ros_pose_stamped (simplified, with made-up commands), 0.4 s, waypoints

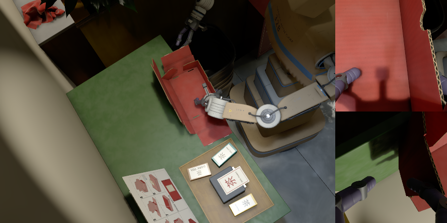R 487 -260 949, 75 47 -46, -17 81 56, 42, tips 0 -29 146, 0 29 147. L 457 10 881, -4 -58 -82, -100 -5 9, 78, tips 0 45 146, 0 -50 145. Base. Camera 640 659 2549, 1 -36 -93, -93 33 -14
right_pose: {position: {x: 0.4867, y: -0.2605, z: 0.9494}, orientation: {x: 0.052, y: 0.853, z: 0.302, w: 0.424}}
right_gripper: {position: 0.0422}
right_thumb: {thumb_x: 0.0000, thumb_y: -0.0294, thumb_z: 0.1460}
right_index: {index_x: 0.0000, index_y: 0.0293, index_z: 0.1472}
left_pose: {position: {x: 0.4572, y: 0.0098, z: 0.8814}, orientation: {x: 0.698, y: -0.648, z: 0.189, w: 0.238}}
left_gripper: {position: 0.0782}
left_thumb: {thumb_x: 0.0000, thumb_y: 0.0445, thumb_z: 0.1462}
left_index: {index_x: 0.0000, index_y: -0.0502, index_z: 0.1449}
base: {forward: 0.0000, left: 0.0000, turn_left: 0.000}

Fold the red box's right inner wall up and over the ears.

right_pose: {position: {x: 0.4971, y: -0.2019, z: 0.9644}, orientation: {x: 0.096, y: 0.813, z: 0.363, w: 0.445}}
right_gripper: {position: 0.0430}
right_thumb: {thumb_x: 0.0000, thumb_y: -0.0295, thumb_z: 0.1459}
right_index: {index_x: 0.0000, index_y: 0.0304, index_z: 0.1474}
left_pose: {position: {x: 0.4503, y: 0.0120, z: 0.8694}, orientation: {x: 0.704, y: -0.643, z: 0.169, w: 0.250}}
left_gripper: {position: 0.0593}
left_thumb: {thumb_x: 0.0000, thumb_y: 0.0404, thumb_z: 0.1464}
left_index: {index_x: 0.0000, index_y: -0.0393, index_z: 0.1469}
base: {forward: 0.0001, left: 0.0000, turn_left: 0.000}
